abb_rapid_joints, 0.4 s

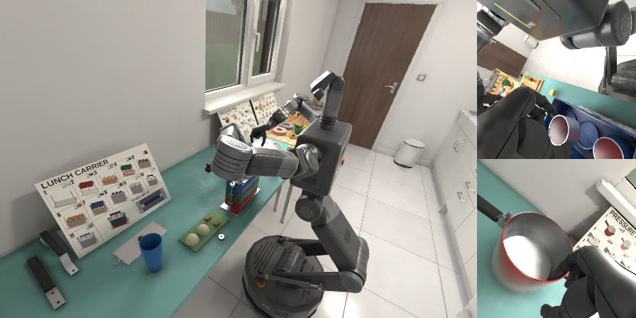R joints 103 44 -92 139 -119 91 -86, 379 -119 195, 0 0 -100, 100 1 0, 32, tips 15 15 124, 15 79 126, 6 44 74, -10 40 66, -22 40 59. L joints -42 117 50 130 138 -55 -80, 292 160 210, 17 -11 -98, 52 86 0, 26, tips 15 -19 124, 16 -74 125, 6 -45 62, -10 -42 56, -22 -42 51. Torso joints 259. Base. Camera -111 937 764, 43 -74 -51, -84 -54 9
T_ROB_R: MoveAbsJ [103.5,44.3,-91.6,138.5,-118.8,90.9,-86.2], vmax, fine, tool0;
T_ROB_R: g_MoveTo 31.5;
T_ROB_R: Set_thumb [14.9,14.6,124.4];
T_ROB_R: Set_index [15.2,78.5,125.7];
T_ROB_R: Set_middle [6.4,43.7,73.8];
T_ROB_R: Set_ring [-10.3,40.4,65.9];
T_ROB_R: Set_little [-21.7,39.5,59.3];
T_ROB_L: MoveAbsJ [-42.3,117.2,50.0,130.4,138.4,-55.0,-79.7], vmax, fine, tool0;
T_ROB_L: g_MoveTo 26.0;
T_ROB_L: Set_thumb [15.4,-18.5,124.1];
T_ROB_L: Set_index [15.6,-74.2,125.4];
T_ROB_L: Set_middle [6.1,-44.7,62.4];
T_ROB_L: Set_ring [-10.0,-42.4,56.0];
T_ROB_L: Set_little [-21.8,-41.6,51.3];
Set_torso [258.9];
Set_base [0.0,0.0,0.0];

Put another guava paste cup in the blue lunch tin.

T_ROB_R: g_MoveTo 31.1;
T_ROB_R: Set_thumb [14.9,14.7,124.4];
T_ROB_R: Set_index [15.2,78.7,125.7];
T_ROB_R: Set_middle [6.4,43.6,73.2];
T_ROB_R: Set_ring [-10.3,40.5,65.8];
T_ROB_R: Set_little [-21.5,39.5,59.3];
T_ROB_L: MoveAbsJ [-46.3,117.8,47.3,131.2,134.1,-50.2,-81.3], vmax, fine, tool0;
T_ROB_L: g_MoveTo 11.0;
T_ROB_L: Set_thumb [15.9,-33.1,121.4];
T_ROB_L: Set_index [16.7,-59.5,122.4];
T_ROB_L: Set_middle [6.1,-44.8,62.3];
T_ROB_L: Set_ring [-10.5,-42.0,56.5];
T_ROB_L: Set_little [-21.3,-41.3,51.6];
